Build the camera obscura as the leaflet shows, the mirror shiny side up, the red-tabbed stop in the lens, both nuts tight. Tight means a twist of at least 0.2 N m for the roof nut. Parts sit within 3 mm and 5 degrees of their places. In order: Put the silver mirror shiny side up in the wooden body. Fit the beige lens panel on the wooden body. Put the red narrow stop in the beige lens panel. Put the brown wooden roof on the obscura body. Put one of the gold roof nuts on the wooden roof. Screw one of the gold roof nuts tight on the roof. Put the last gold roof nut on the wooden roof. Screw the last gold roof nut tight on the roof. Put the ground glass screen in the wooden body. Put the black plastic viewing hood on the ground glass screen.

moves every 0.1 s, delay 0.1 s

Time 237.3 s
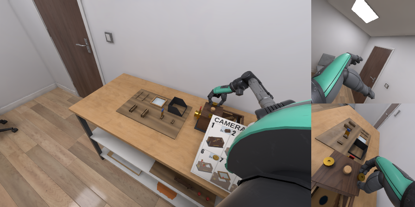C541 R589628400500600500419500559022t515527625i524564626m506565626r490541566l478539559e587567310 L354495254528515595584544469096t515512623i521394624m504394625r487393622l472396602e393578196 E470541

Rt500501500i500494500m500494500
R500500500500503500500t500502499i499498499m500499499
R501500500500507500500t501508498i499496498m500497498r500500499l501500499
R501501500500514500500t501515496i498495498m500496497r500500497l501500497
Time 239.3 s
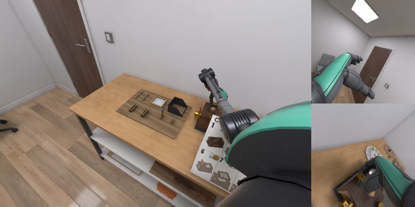C541 R589628400500600500599500489017t515529624i524561626m506561625r490543556l478542551e563576316 L354495254528515595584544469096t515512623i521394624m504394625r487393622l472396602e393578196 E470541

hold
hold
hold
R500501499500494501500t500509498i499494499m500497499
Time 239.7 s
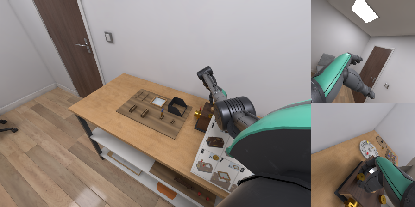C541 R589628400501600500596500474017t515529624i524562626m506561625r490543556l478542551e559571321 L354495254528515595584544469096t515512623i521394624m504394625r487393622l472396602e392578196 E470541

R500501499500485501500t500502500i500499500m500499500
R501501500500470501500t500499500i500501500m500501500
R501501500500455501500t499498500m500502500
R501500500500447501500t499498500i500502500m500502500
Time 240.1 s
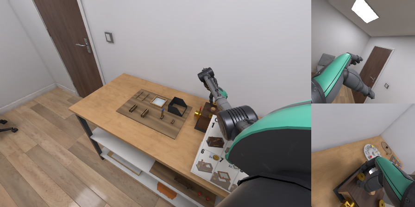C541 R589628400500600500600500496019t516528625i525563626m506562625r490543556l478542551e564578314 L354495254528515595584544469096t515512623i521394624m504394625r487393622l472396602e393578196 E470541

R501500501500445501500t499498500i500502500m500503500e545514459
R501500501500444501500t500496500i499506500m500505500r500499502l500499502
R500499501500444501500t500497500i499505499r500499504l500499503
R500498501501444501500i500503499r500497505l501498506
